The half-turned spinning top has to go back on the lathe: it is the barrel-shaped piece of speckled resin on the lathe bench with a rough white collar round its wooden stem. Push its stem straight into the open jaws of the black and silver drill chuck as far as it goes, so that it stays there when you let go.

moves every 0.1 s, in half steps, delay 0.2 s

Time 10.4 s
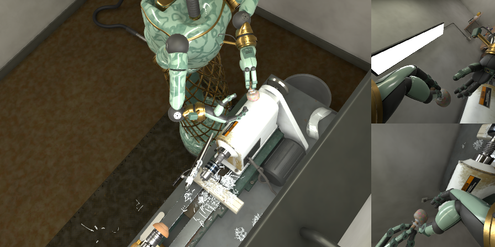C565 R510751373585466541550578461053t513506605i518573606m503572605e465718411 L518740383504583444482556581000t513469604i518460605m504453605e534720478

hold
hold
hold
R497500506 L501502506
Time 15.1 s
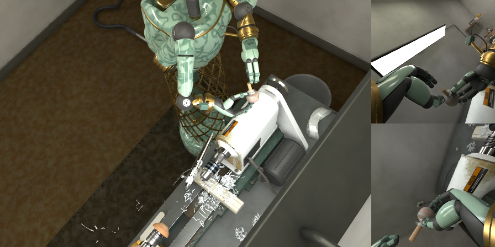C565 R516751375591479535536582456022t513520605i518555606m503555605e470717421 L522730390504582443482556581030t512482604i517439605m504439605e537719484

R437490464482510518500e483494490 L501494508
R426488457480512520500e481494490 L498502502
R422486454478512522500e479496486
R422484454478512524500e479498484
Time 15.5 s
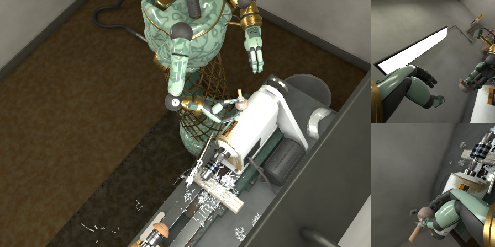C565 R502749366595497530520579443022t513520605i518555606m503555605e467716419 L522728392504582443482556581030t512482604i517439605m504439605e538719486

R422484456478512524500e490504477
R424486456476512524500e495508473
R428492455476510524500e489506473
R436504452478512524500e487506469
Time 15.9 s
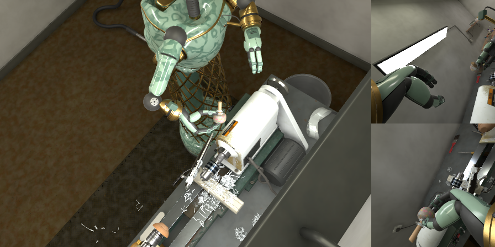C565 R485746355596520520500570429022t513520605i518555606m503555605e463716415 L522728392504582444482556581030t512482604i517439605m504439605e538719486

R445516446480514524500e493510469
R457532442480514524500e499516466
R466544440480514524500e506520462
R470550439480514524500e510524463
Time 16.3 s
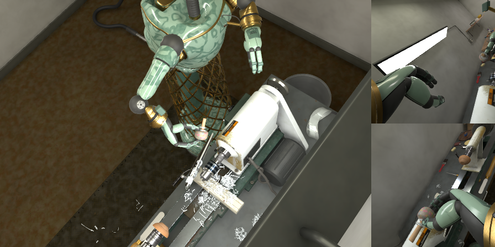C565 R474750343593537508484558420022t513520605i518555606m503555605e461718409 L522728392504582444482556581030t512482604i517439605m504439605e538719486

R472552437480514524500e503522464
R474554437480514524500
R474554437478514524500
R474554439480514524500
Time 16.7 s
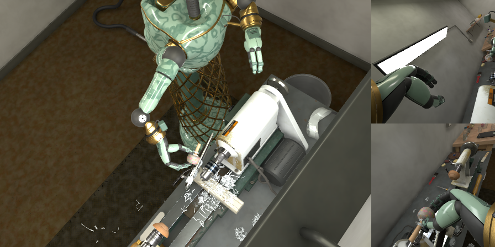C565 R466764326583556490464539415022t513520605i518555606m503555605e462723401 L522728392504582444482556581030t512482604i517439605m504439605e538719486

R477554444482514522500
R486554454482512518500
R497552468485510515500e518534478
R506550484491508511500e522530484
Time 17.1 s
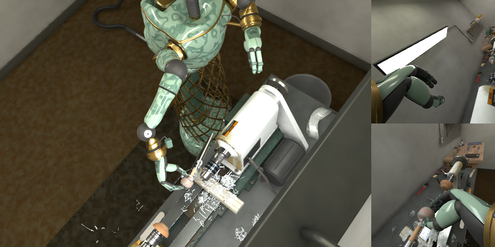C565 R461776314572565475452521415022t513520605i518555606m503555605e463729394 L522728392504582444482556581030t512482604i517439605m504439605e538719486

R511544495493504509500e519524488
R510532499495502506500
R506522503498502502500
R502512504
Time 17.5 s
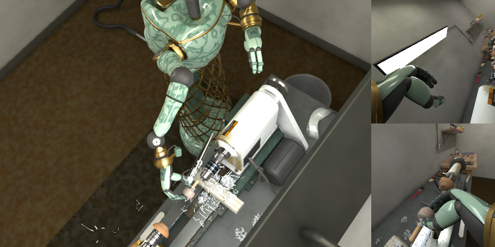C565 R463784311567568471448514416022t513520605i518555606m503555605e467734391 L522728392504582444482556581030t512482604i517439605m504439605e538719486

Rt500511498i500493498m501494498
hold
hold
hold
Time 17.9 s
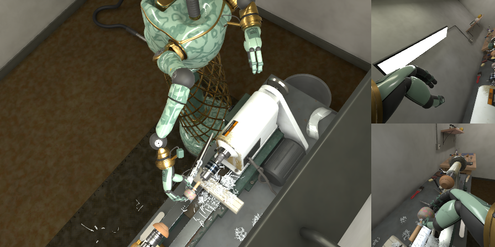C565 R463785311567568470448514416022t513520605i518555606m504555605e467735391 L522728392504582444482556581030t512482604i517439605m504439605e538719486

hold
R502500504
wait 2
R501500506
R503500508498502502500
R505500513498504502500
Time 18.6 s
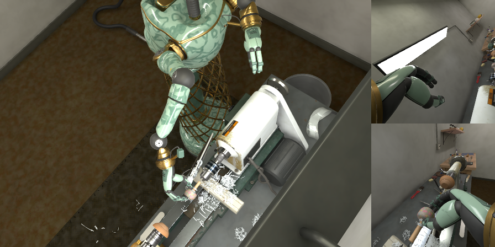C565 R463785311567568470448514416022t513520605i518555606m504555605e467735391 L522728392504582444482556581030t512482604i517439605m504439605e538719486

R507500515498502502500
R509500515
R507500513
R505500511
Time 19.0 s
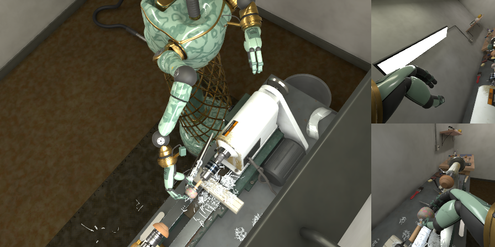C565 R465785313565569468446512417022t513520605i518555606m504555605e470734393 L522728392504582444482556581030t512482604i517439605m504439605e538719486

R503502508
hold
R500500504
hold
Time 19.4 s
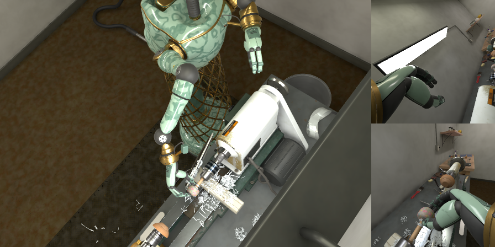C565 R466785314565569468446512417022t513520605i518555606m504555605e470733394 L522728392504582444482556581030t512482604i517439605m504439605e538719486

Rt502512497
R501500506
R503500508
R509500515
R512500519
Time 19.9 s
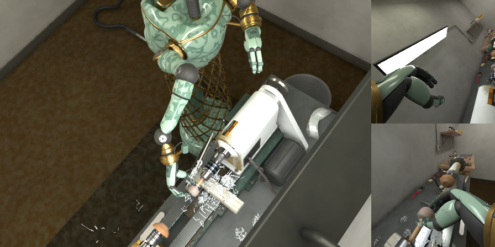C565 R466785314565569468446512417022t514520605i518555606m504555605e471733395 L522728392504582444482556581030t512482604i517439605m504439605e538719486

R514500521
R516500522
R518500524500500500500
R518500524t500510498m500493497 L503502508500502500500
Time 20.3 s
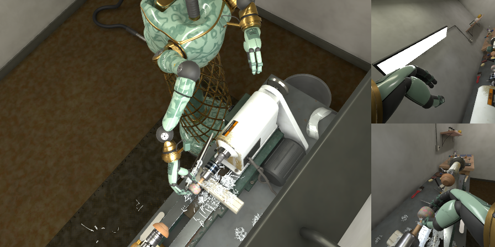C565 R468785317565569468446512417022t514521604i518556606m504556605e473732398 L522728391504583444482556581030t512482604i517439605m504439605e538719486

R518500524
R518500524
R520502526t500507499
R525500529t500505499i499488497 L505500513
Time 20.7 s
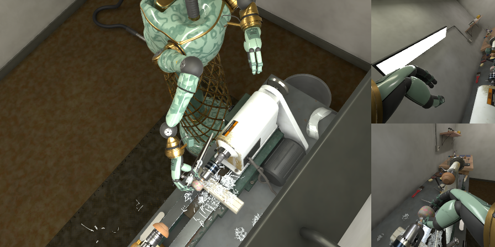C565 R470785320565569467445512417022t514524604i518559606m504559606e476731401 L522728391503583444483556581030t512482604i517439605m504439605e539719486

R527498529t499506498m499490498
R528500527
R530500523i499484497
hold
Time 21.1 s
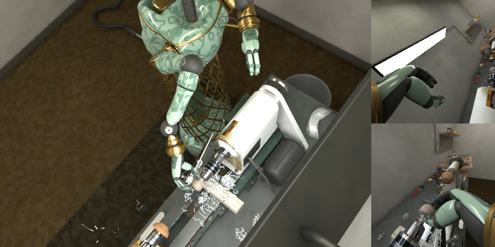C565 R470785321565568466444512418023t514528603i518563607m503563607e479730405 L520728390504583444483556581030t512482604i517439605m504439605e540720488

R527502515
R523502508
R516502502
R511502495 L514504505
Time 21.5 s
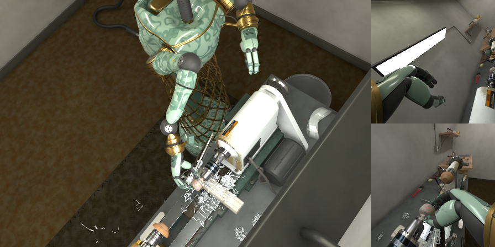C565 R470785322565569466445512418023t513529603i518565607m503564608e480730406 L520728391504583444483556581030t512482604i517439605m504439605e542720490

R503504494 L506504501
R499506494t501504499i500484497
Ri500485497m501488497
Rt502505499 L486500499
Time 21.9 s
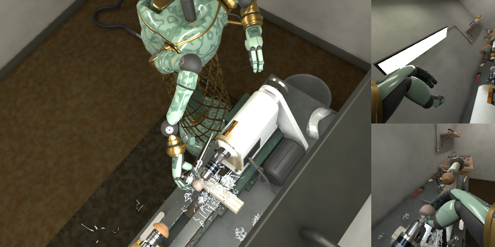C565 R471784320564569467445511417023t512527603i518562607m503563607e476731402 L524728393503583444482556581030t512482604i517439605m504439605e541720489

R494504503
Rt502507498i499488497m500491497
Rt501506498i499492498m500494498
R500504504t500503500i500498500m500498500
